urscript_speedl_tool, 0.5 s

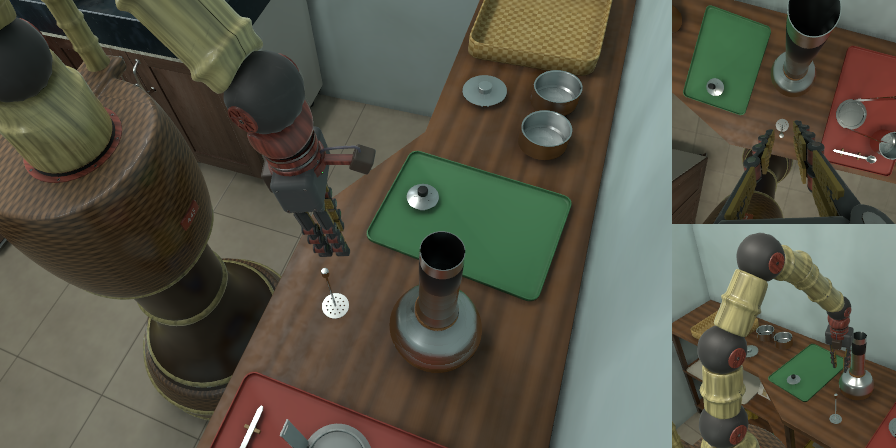R -86 645 393, 12 99 -2, -11 -1 -99, 31. Base. Camera 930, -11 84 53, 99 13 0

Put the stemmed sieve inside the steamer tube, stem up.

speedl(in_tool([-0.070, -0.014, 0.155, 0.00, -0.19, 0.02]), a=5)
rq_move(196)
set_base([0.000, 0.000, 0.000])
